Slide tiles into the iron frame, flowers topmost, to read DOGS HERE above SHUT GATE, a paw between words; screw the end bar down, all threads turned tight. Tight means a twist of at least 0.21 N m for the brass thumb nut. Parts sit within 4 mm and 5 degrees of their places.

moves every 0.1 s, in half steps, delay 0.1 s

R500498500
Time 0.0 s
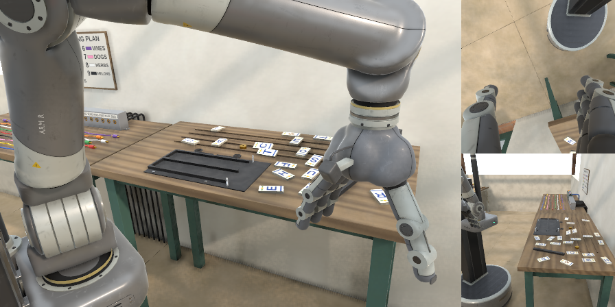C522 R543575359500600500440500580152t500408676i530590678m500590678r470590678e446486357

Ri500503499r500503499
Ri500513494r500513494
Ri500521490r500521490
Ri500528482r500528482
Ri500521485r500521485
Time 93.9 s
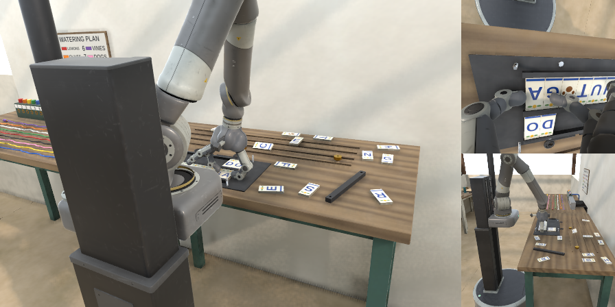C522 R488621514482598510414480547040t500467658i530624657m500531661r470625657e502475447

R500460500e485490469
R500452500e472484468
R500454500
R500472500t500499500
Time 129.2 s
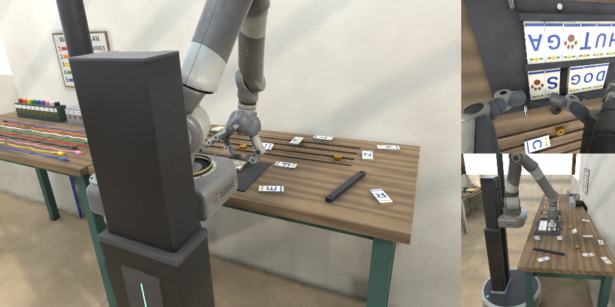C522 R503613532484598512422480559040t500466658i530625657m500530660r470624657e507472459

R608490515495600503500
R611490518496602502500
R611490518496602502500
R612492517497604503500
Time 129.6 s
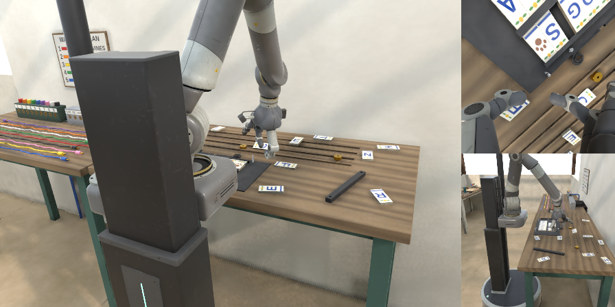C522 R525611536492598517483482597040t500467658i530625657m500530660r470624657e504471461

R612492517497604503500
R611492518499604504500
R611492518500604503500e525518535
R614494518500602503500
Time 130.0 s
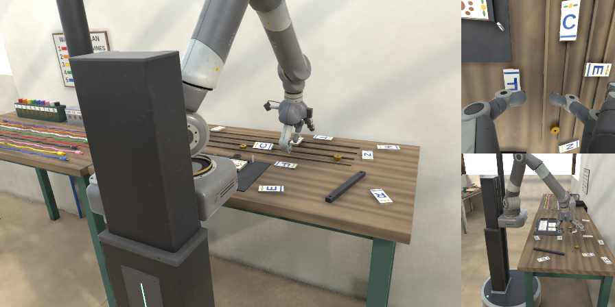C522 R550609540502598517559485579040t500467658i530625657m500530660r470624657e508473469

R612498519503602503500
R611502521504604501500
R612502519504604501500
R612504519504602501500
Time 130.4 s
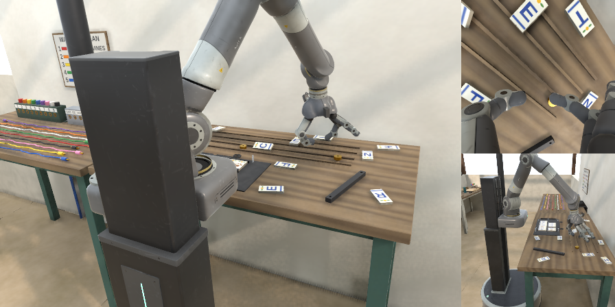C522 R576609543511599513599488512040t500467658i530625657m500530660r470624657e514479479

R612506519504602498500
R611506521505604497500
R612506522505604497500e535568570
R611506521504600495500e541580566
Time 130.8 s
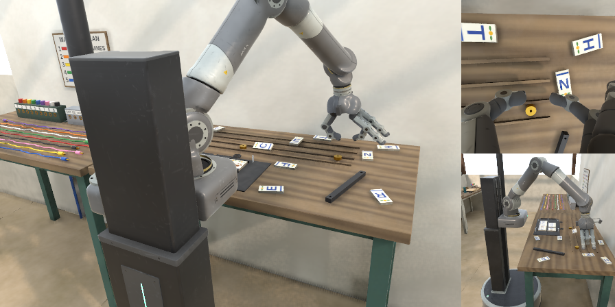C522 R601610547517598506577490437040t500467658i530625657m500530660r470624657e521490493

R598506518502588494500
R581504516502574494500
R572504514502566494500
R566512512502558494500
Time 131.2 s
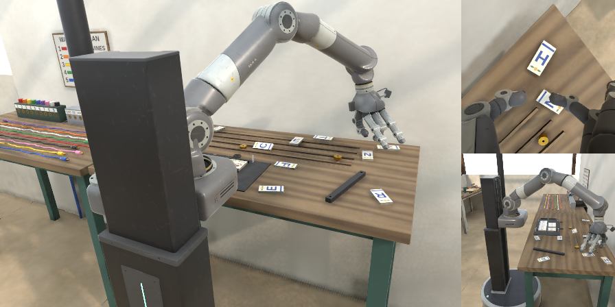C522 R623611551519598495518491402040t500467658i530625657m500530660r470624657e530508506

R558520510501550496500
R544522506501540496500
R526524504503522497500
R510518501501508498500
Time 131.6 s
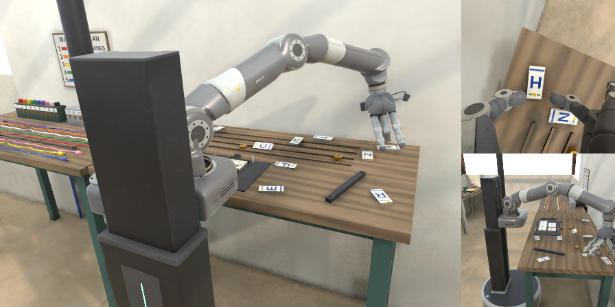C522 R635615553518598488478492403040t500467658i530625657m500530660r470624657e538529512

hold
hold
hold
hold
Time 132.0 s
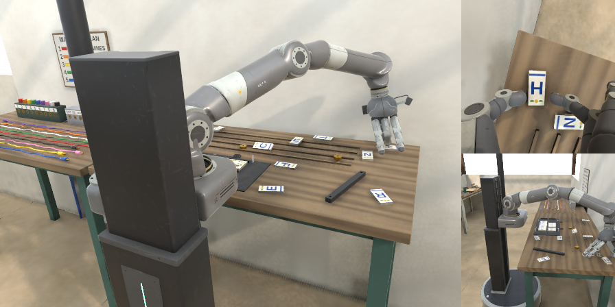C522 R636618553518598488474493404040t500467658i530625657m500530660r470624657e540532512

hold
R502510501
R502520501
R502524501
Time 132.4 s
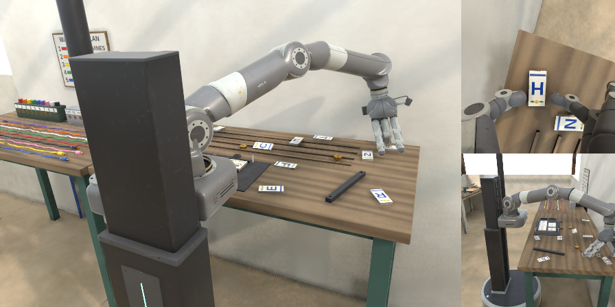C522 R637620553518598488475493404040t500467658i530625657m500530660r470624657e540533512

R502520501500498500500
hold
R500502500
hold
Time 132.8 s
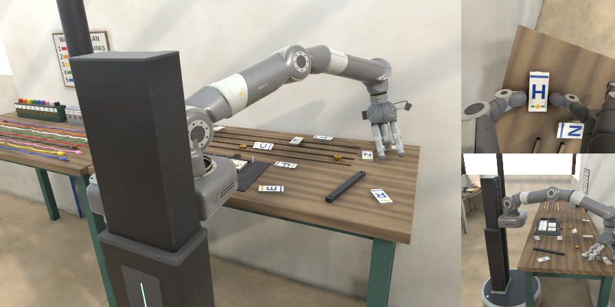C522 R637623553518598488476493403039t500468658i530625657m500530660r470624657e540535513

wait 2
Rt500505500m500495500
hold
Rm500495500
Rt500503500m500495500
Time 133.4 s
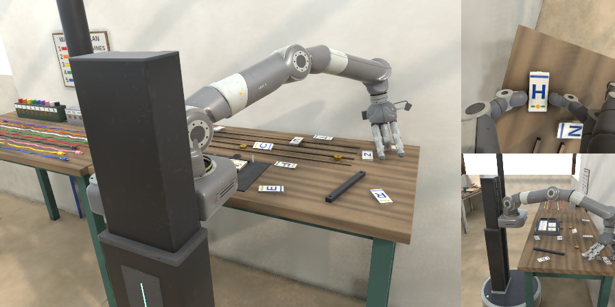C522 R637623553518598488475493403034t500470658i530625657m500527660r470624657e540535513

Rt500502500m500495500
Rt500503500m500495500
Rt500499500i500499501m500498499r500499501
Rt500501499i500494505m500495497r500494505
R500496500i500493506r500493506
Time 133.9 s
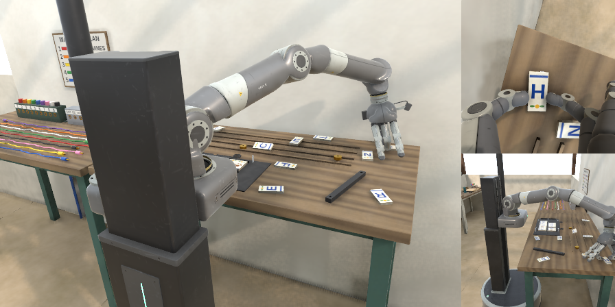C522 R637623553518598488475493403028t500472658i530624657m500524661r470624657e540535513

R500486500t500503499i500493506m500494498r500492506
R497468500500498500500i500492506r500492506
R493448499500492500500i500492506r500492506
R480444496500480500500i500493505m500497499r500492505
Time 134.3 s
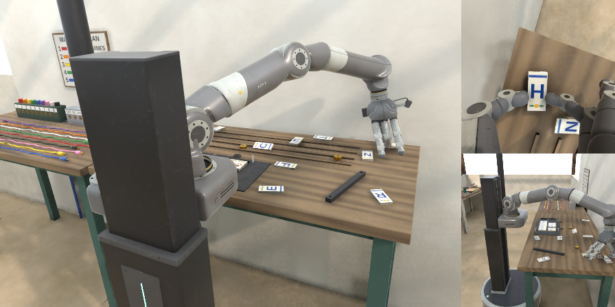C522 R636619553518598488477493403027t500472658i530615665m500522660r470615665e540533512

R465460491498466499500t500502499i500495503m500498499r500493504
R454474490498456499500r500497502
R445480487499448502500t500503499i500497501m500497499r500499501
R435486484497436500500i500496502m500496499r500498502
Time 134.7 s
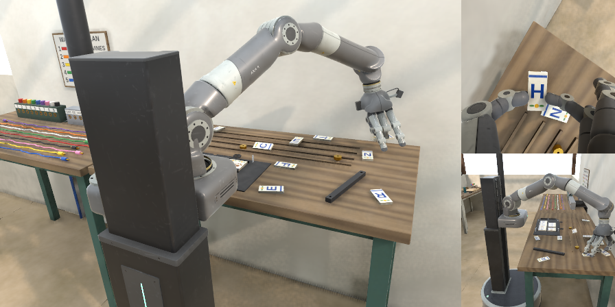C522 R628611551522597494505492400027t500472658i530609669m500522660r470608669e533515510

R426492482497426500500t500504498i500494503m500495498r500495503e466414445
R415492480497416500500i500493504r500494504e470418430
R404492476497404500500i500493504r500494503e471420420
R397492476497400500500t500505498i500494503m500493497r500494503e475432415
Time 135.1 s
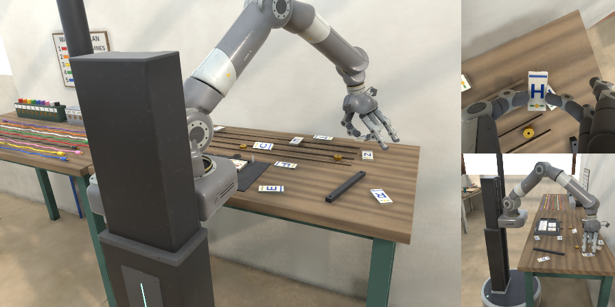C522 R611610548523597506562490422027t500472658i530603672m500522660r470603672e524495498

R399494477497402500500i500494503r500496502e479446417
R404494476497404500500r500496502e487460420
R409494478500406500500i500497502r500496502
R410494479500408500500
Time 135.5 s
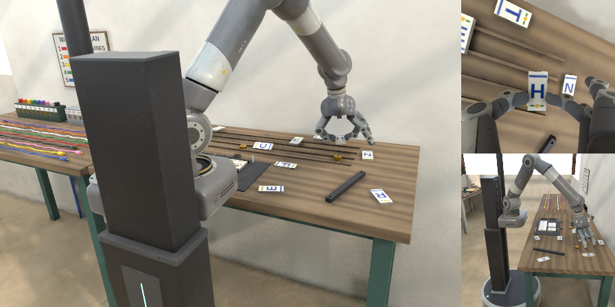C522 R589608543516597519598486487027t500472658i530596675m500522660r470598675e519482480

R410496479500408500500
R410500479499408502500
R410502479500408503500
R409502480502406501500e513504448
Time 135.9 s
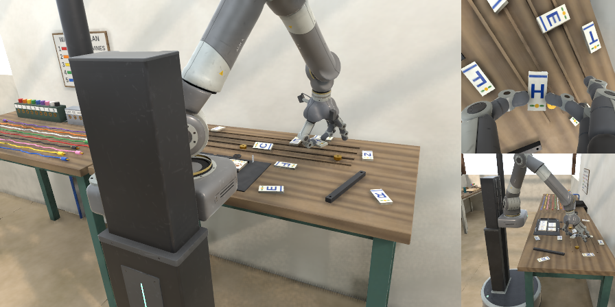C522 R568608539502597525582484555027t500472658i530595676m500522660r470596676e516477466

R405504479502402501500
R400506478502396504500
R399506480502394504500
R399506480502394504500
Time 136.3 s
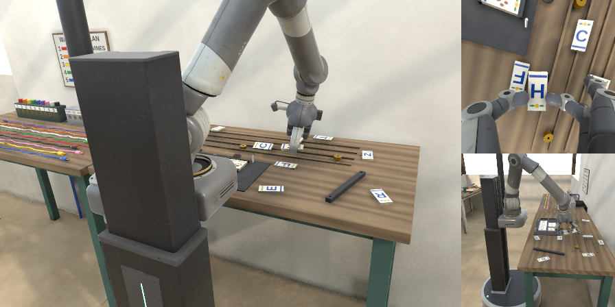C522 R546609534484597520519483597027t500472658i530595676m500522660r470596676e518478456

R396504480502394504500
R395504481502394504500
R402510482500402506500e528518511
R412518486499412504500e533522520
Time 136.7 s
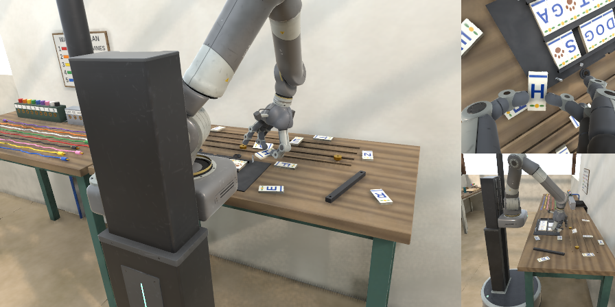C522 R523611530473596504442481579027t500472658i530595676m500522660r470596676e520479455

R435528490499436504500
R463540494500464503500
R484536497499484502500
R496522499
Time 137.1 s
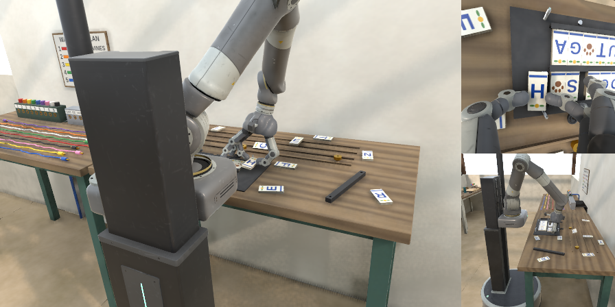C522 R511618527472596492415480549027t500472658i530595676m500522660r470596676e526484460

R500510500
Rt500504499i500501499m500494498r500499500
Rt500504498m500493497
Ri500499500r500497501
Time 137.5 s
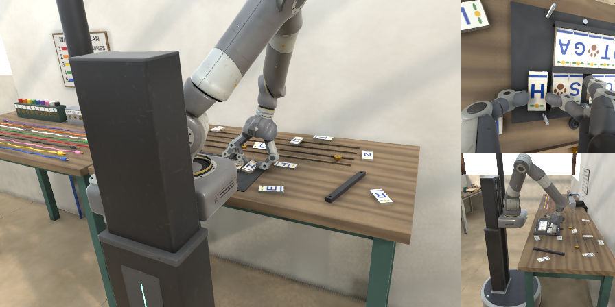C522 R510620527472596492415479548027t500472658i530595676m500523661r470598675e529486461

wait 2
R499500502t500503499m500495498r500498501
R496500502t500501500i500501500m500499500r500499500
Rt500499500m500501500r500501500
Rt500497500m500503500r500500501
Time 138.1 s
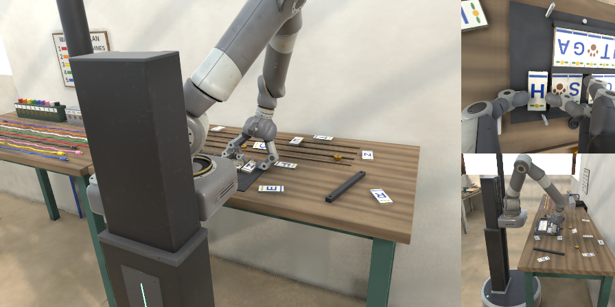C522 R510621528472596492415479548027t500472658i530595676m500523661r470598674e529486461

R500498497503502497500t500496500m500504500r500499501
R501498496508502494500t500495500i500501499m500506500r500499500
R497500492518502489500i500515492m500506500r500507496
R490500494523502485500i500517491r500520487
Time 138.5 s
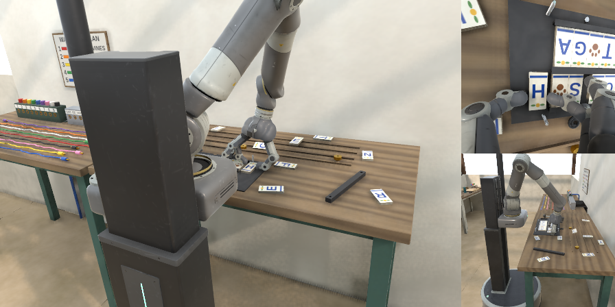C522 R510621527474597497415479548035t500469658i530596675m500527661r470600674e527485460

R476498501520504488500i500516490
R466498513512502495500i500514490m500501499r500516488
R461498522505500497500i500512491r500509493
R461498522i500510492r500506495
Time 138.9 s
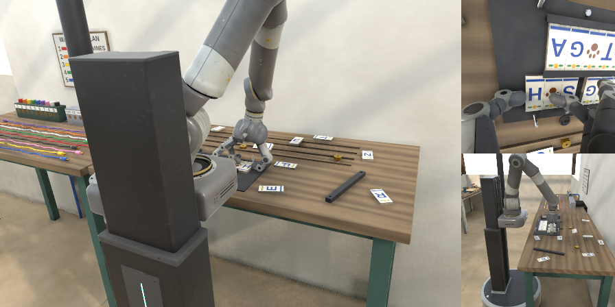C522 R504621529482598510414479546040t500467658i530617664m500530660r470620661e519479456

R466498516
R478498510t500501500i500502498
R489498507i500504496
hold
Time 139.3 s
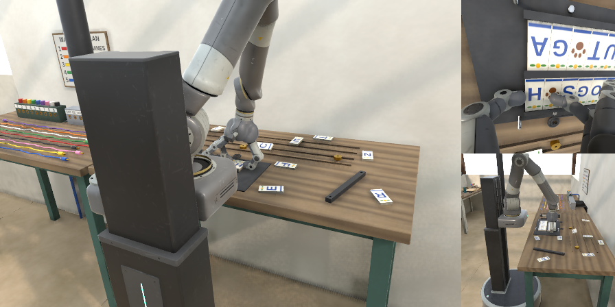C522 R498621532482598510414480546040t500467658i530621660m500530660r470624657e517477461

hold
hold
R500478500i500503497
R500458500
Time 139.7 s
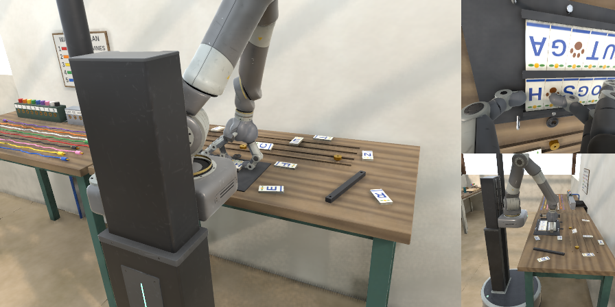C522 R498620532482598510414479546040t500467658i530622660m500530660r470624657e517477462

R501450498
R500454500
R500472500i500503497
R498490499
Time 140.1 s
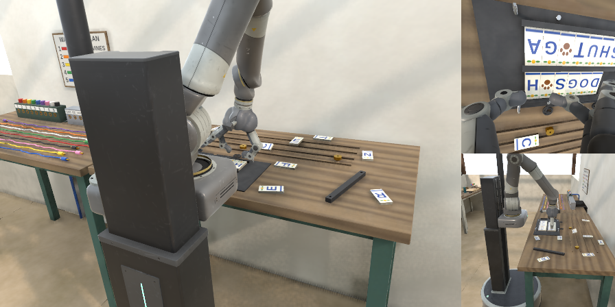C522 R498611532482598510414480546040t500467658i530621661m500530660r470624657e511474455

hold
R500498500i500503497
B499500500
Ri500503497 B490500500
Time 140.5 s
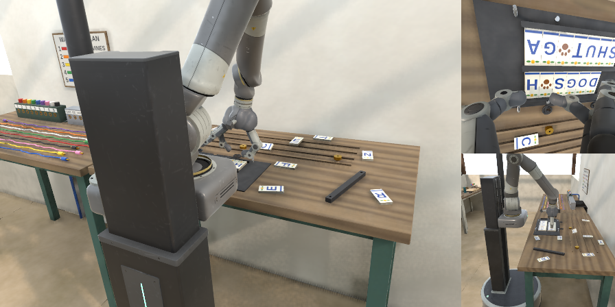C522 R498610532482598510414479546040t500467658i530619662m500530660r470624657e511474454

Ri500503497 B476500500
Ri500503497 B465500500
Ri500503497 B464500500
B473500500
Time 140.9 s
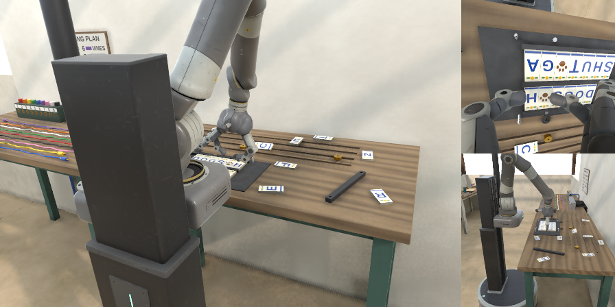C522 R492610522482598510414479546040t500467658i530617664m500530660r470624657e507474446

Ri500505496
hold
hold
Ri500505496
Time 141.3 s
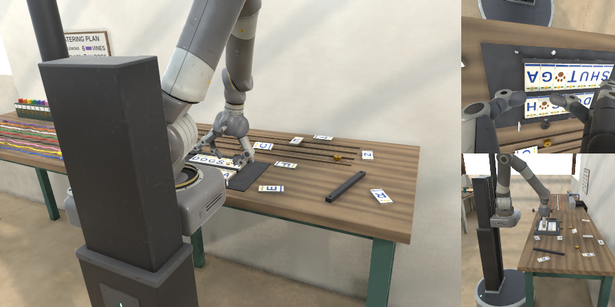C522 R490611518482598510414479546040t500467658i530619662m500530660r470624657e503474440

Ri500505496
hold
hold
hold
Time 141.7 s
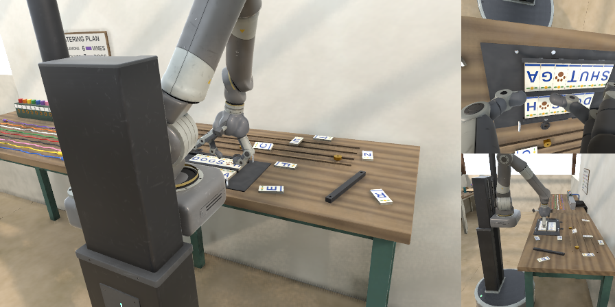C522 R490610518482598510414479546040t500467658i530624658m500530660r470624657e503474440

R510496488498512499500
R525496477498528499500
R542494460498544496500
R557492446497558495500
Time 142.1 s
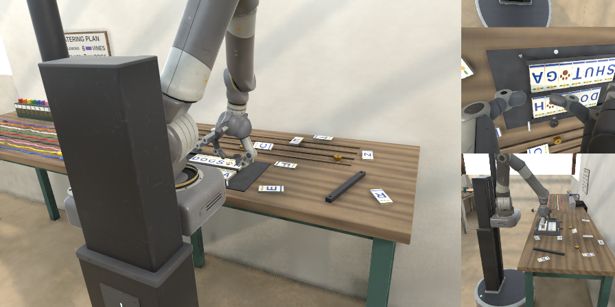C522 R494610514484598512421481559040t500467658i530625657m500531660r470624657e500472438

R563494438494568495500e406468499
R569498435491574495500e406472517
R571502432491578495500e432482524
R574508429491580498500e464490524
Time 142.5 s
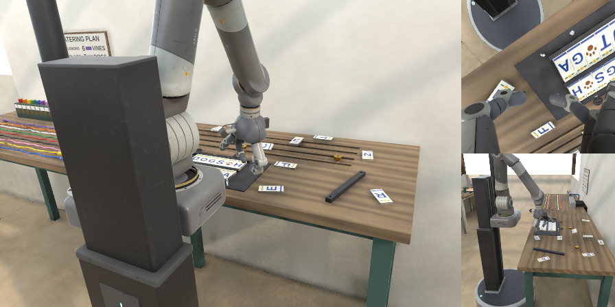C522 R509610501495599512463487592040t500467658i530625657m500531660r470624657e482466436

R569516435491572498500e502500513
R556524450491558498500
R537528466493538499500
R517526483496516499500
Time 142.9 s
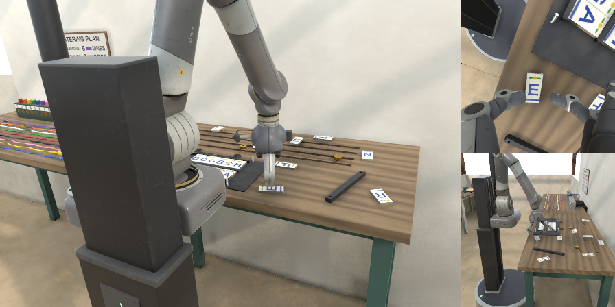C522 R523615487500600508513492599040t500467658i530625657m500531660r470624657e481466438

R504516495498504499500
hold
R499500502
hold
